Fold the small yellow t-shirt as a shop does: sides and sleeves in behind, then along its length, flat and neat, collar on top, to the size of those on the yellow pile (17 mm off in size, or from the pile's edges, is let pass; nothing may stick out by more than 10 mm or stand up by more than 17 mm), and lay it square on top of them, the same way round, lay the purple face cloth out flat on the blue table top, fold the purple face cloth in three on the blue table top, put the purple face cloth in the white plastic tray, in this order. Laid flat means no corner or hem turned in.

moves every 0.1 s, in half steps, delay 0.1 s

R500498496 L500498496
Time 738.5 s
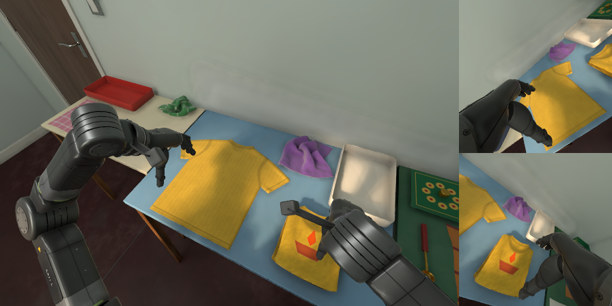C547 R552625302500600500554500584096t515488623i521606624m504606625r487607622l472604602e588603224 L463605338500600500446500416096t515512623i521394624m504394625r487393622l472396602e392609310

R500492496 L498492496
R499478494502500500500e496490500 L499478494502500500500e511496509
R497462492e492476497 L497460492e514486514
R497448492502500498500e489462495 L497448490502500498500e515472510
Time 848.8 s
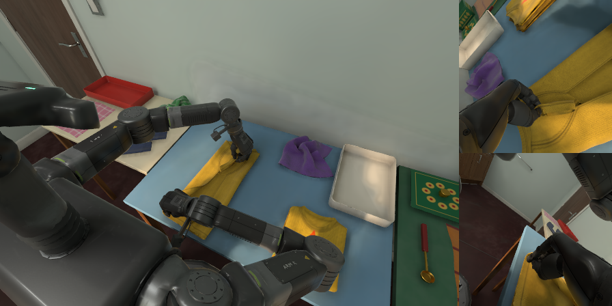C547 R442671340471594518420466549000t514549619i526548625m503549625r487551621l472553609e547644290 L500670399471594518419465548000t516457623i521444625m504446625r488450621l473448609e422610386

hold
hold
R494482501493500491500t495495501i501504500m499502500r500501500 L500498498
R492466503486500480500t495490502i501507502m499505501r500504500l500503500 L500500498
R487456507483498474500t495485503i502511503m500509502r500507500l500506500 L500500498
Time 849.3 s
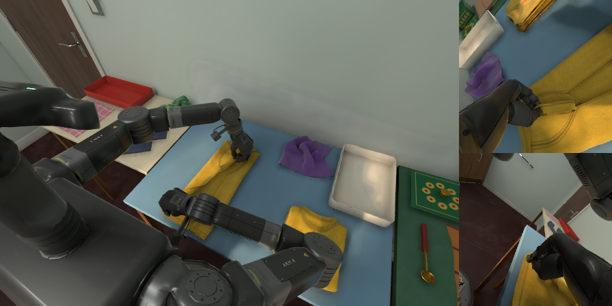C547 R442668340476596514418472550000t513548619i526549625m503550625r487552621l472554609e546641297 L500670398471594518420465548000t516457623i521444625m504446625r488450621l473448609e422610386

R485460508481498472500t495484502i502511502m500509501r500507500l500507500 L500500498498500502500
R483466510481500472500t499492502i501509502m501505500 L502498496
R481472510483500474500t502497501i499505500 L502500496500502500500
R476476513490500481500t503500501i499505500m501500499 L500500498
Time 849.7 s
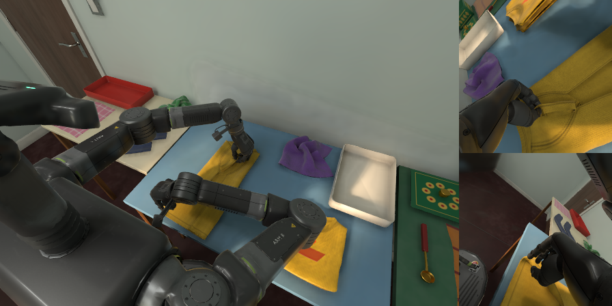C547 R439662342495600502415495552011t509533623i527560628m503559626r487559621l472561609e538632315 L501670398470594518420465549000t516457623i521444625m504446625r488450621l473448609e424610385

R472480517495500489500t503501501i498501499 L500500496
R463484524i498498499
R456486531t502501501i498497499 L502500496
R451488537i498498499 L502500496
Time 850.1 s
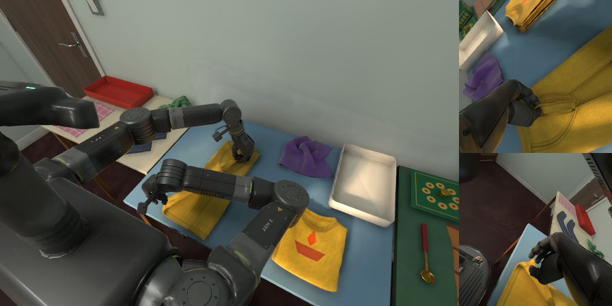C547 R433659347500600500414500552010t512534624i524559627m504558625r487559621l472561609e530628324 L501671398470594518420465549000t516457623i521444625m504446625r488450621l473448609e424611385

R449490538t501501500i498499499 L502500496
R451496537t501501500 L502500496
R454502533e459492527 L504502496
R456512531i499500500 L505502495
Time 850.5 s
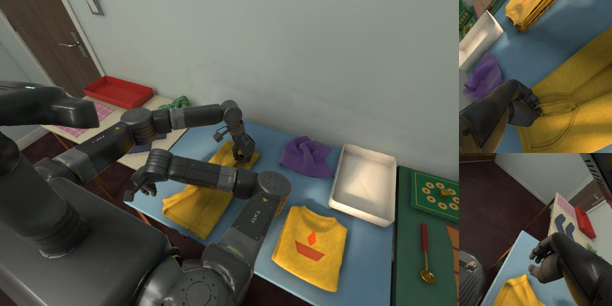C547 R423658354500600499414500552009t514535624i522558626m504558625r487559621l472561609e520627330 L502671398470594518420465549000t516457623i521444625m504446625r488450621l473448609e425611384

R461516528t501501501 L505502495
R474514515
hold
L500498498
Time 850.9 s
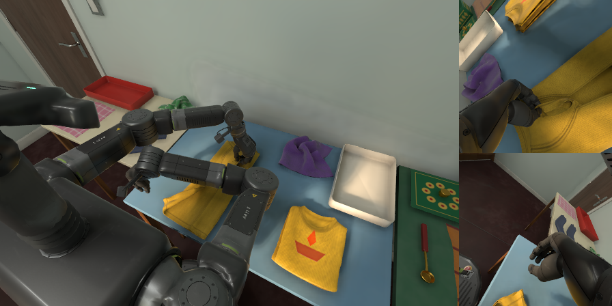C547 R418661358500600499414500552008t515536625i521558626m504558625r487559621l472561609e514627333 L503672397470594518420465549000t516457623i521444625m504446625r488450621l473448609e425611384

hold
hold
hold
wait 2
R512500497500512500500t500498500i500502500m500502500r500502500l500502500
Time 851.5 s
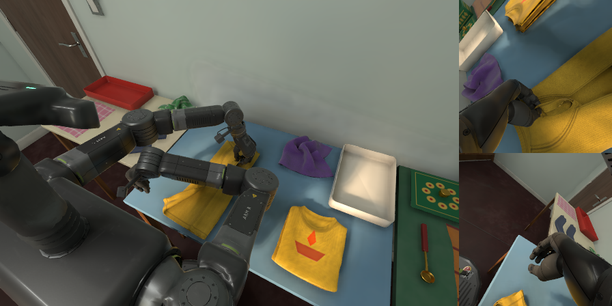C547 R418661358500600500415500552008t515536625i521558626m504558625r487559621l472561609e515628333 L503672397470594518420465549000t516457623i521444625m504446625r488450621l473448609e426611384

R527502497500526500500t500492500i500507500m500507500r500507500l500507500
R535506494500534500500t500488500i500511500m500511500r500511500l500510500
R533510494500536500500l500509500
R531514494500536498500
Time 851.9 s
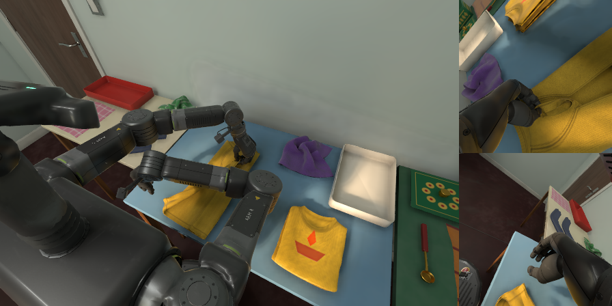C547 R423662358499600500425500566025t515527625i521567626m504567625r487567621l472569609e518630330 L503672397470594518420465549000t516457623i521444625m504446625r488450621l473448609e425611384

R531516496500536498500
R531518496500534498500
R531520496500534500500
R531528496500534500500
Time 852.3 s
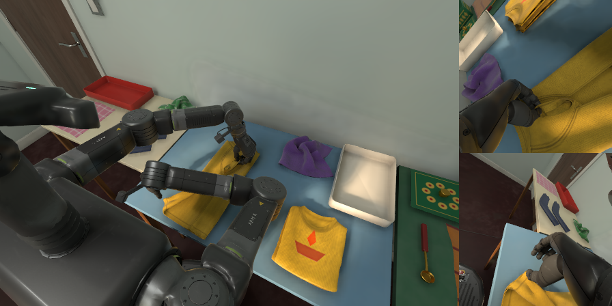C547 R429666357500600500443500582031t514524625i521570626m504570625r487570621l472572609e520634327 L503672397470594518420465549000t516457623i521444625m504446625r488450621l473448609e425611384

R527532495500532498500
R517522496500522498500
hold
hold
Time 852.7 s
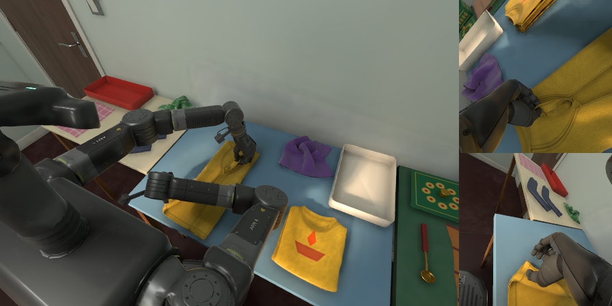C547 R434671357500600500460500591031t514524625i521570626m504570625r487570621l472572609e521638324 L503672397470594518420465549000t516457623i521444625m504446625r488450621l473448609e425611384

hold
R498504498
R498512496
R499518494
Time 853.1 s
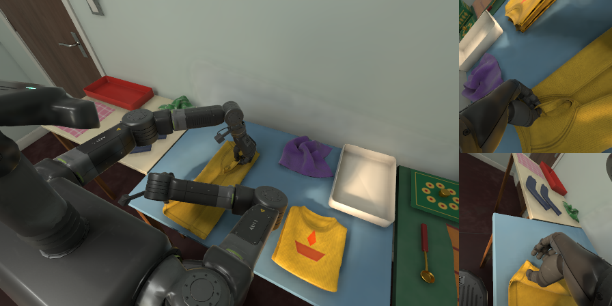C547 R434672357500600500460500591031t514524625i521570626m504570625r487570621l472572609e521639324 L503672397470594518420465549000t516457623i521444625m504446625r488450621l473448609e426611384

R499520494
R498516496
R498510498
R500506498
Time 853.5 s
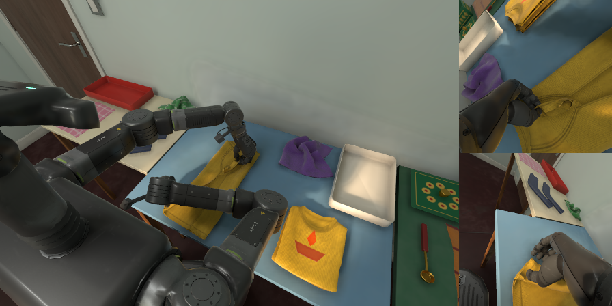C547 R433675356500600500460500591031t514524625i521570626m504570625r487570621l472572609e521641323 L503672397470594518420465549000t516457623i521444625m504446625r488450621l473448609e426611384

R500506498t501500500
R500506498
hold
Rt501500500
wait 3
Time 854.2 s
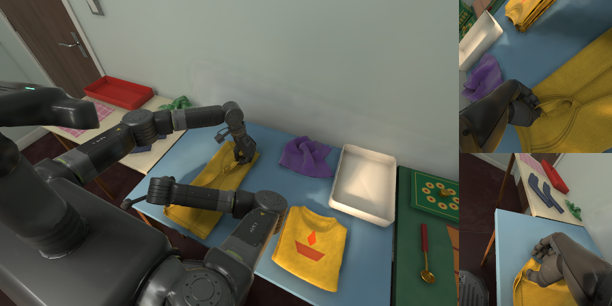C547 R434676356500600500459500591031t515524624i521570626m504570625r487570621l472572609e521641323 L503672397470594518420465549000t516457623i521444625m504446625r488450621l473448609e426611384

R500504496t500505500i500493500m500495500r500496500l500495500
R501504494
R501504492i500493500m500495500r500496500l500495500
R503502492t500504500i500493499m500495500r500496500l501495500
R503504490t500504500i500493499m500495500r500496500l501495500
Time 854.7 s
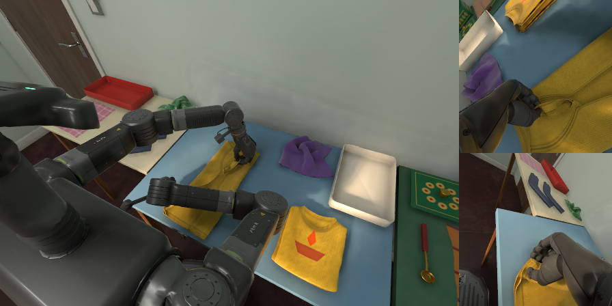C547 R434676355500600500460500591018t515529624i521561626m504563625r487565621l472566609e521641322 L503672397470594518420465549000t516457623i521444625m504446625r488450621l473448609e426611384

R503504490t500503500i500494500m500495500r500496500l500495500
R503504490t500503500i500496500m500495500r500496500l500496500
R503504492t500503500i500495500m500495500r500496500l500496500
R501504492t500502501i500494500m500494500r500496500l500495500
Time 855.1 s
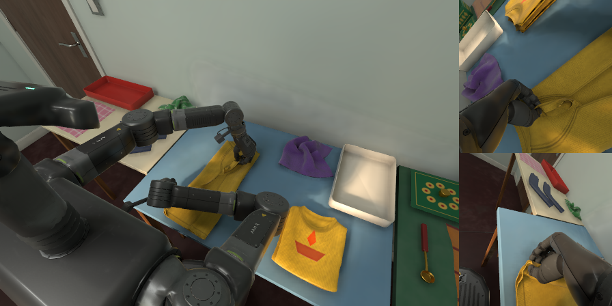C547 R435676354500600500460500591006t515535624i521554626m504557626r487560621l472560609e522641322 L503672397470594518420465549000t516457623i521444625m504446625r488450621l473448609e426611384

R501504492t500502501i500495500m500494500r500496500l500495500
Rt500503501i500493499m500494500r500495500l500495500
R500504496t500504500m500494499r500495500l500495500
Rt500505500m500494499r500495500l500495500
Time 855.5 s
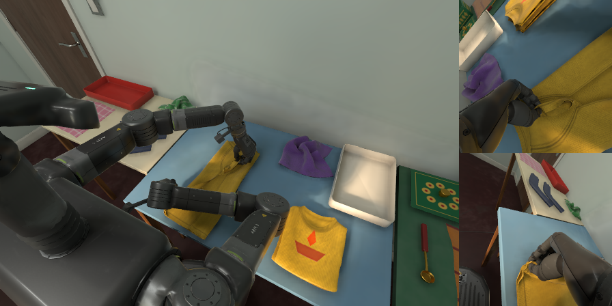C547 R435676353500600500460500591000t515537625i522551626m503551626r487555621l472554609e522641321 L503672397470594518420465549000t516457623i521444625m504446625r488450621l473448609e426611384

Rt501504499i499497499m501497499r500494500l500495500
Rt501511496i498493497m501495497r500494500
R500504498t502519493i498488496m501493496
Rt503521492i498487495m501492496
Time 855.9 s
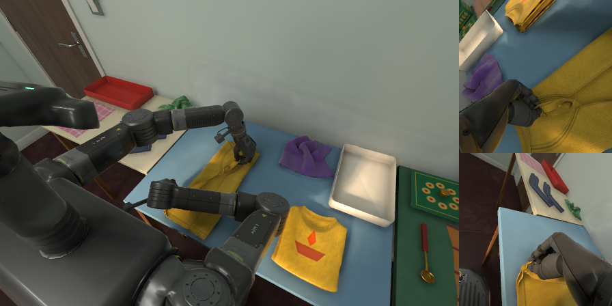C547 R435676353500600500459500591000t514539625i521551626m504550626r487548622l472549609e522641321 L503672397470594518420465549000t516457623i521444625m504446625r488450621l473448609e426611384

R500502498
hold
hold
hold
R501488490504488502500
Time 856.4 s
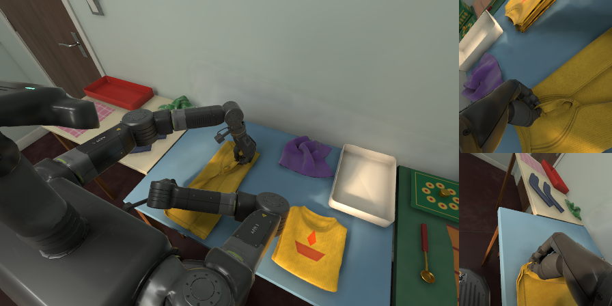C547 R435676353500600500459500591000t514539625i520550625m505550626r487547622l472549609e522641321 L503672397470594518420465549000t516457623i521444625m504446625r488450621l473448609e426611384

R502476482505478505500
R502470480507472507500
R502472480505472509500
R504478480507472509500
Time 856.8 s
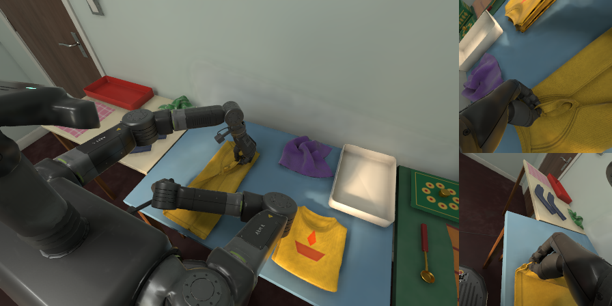C547 R435671350495600503445495583000t514539625i520550625m505550626r487547622l472549609e528639319 L503672397470594518420465549000t516457623i521444625m504446625r488450621l473448609e426611384

R507484479509472509500
R507490477509470509500
R509492479509470509500
R511494479511470509500
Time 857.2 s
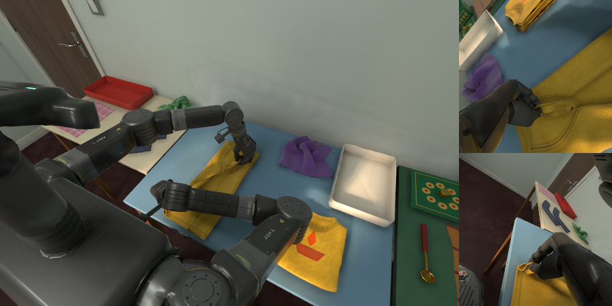C547 R436669346488599508429486569000t514539625i520549625m505550626r487547622l472549609e536637313 L503672397470594518420465549000t516457623i521444625m504446625r488450621l473448609e425611384

R512496479511472509500
R515502478511476511500
R516506480513480512500
R521512478513484514500
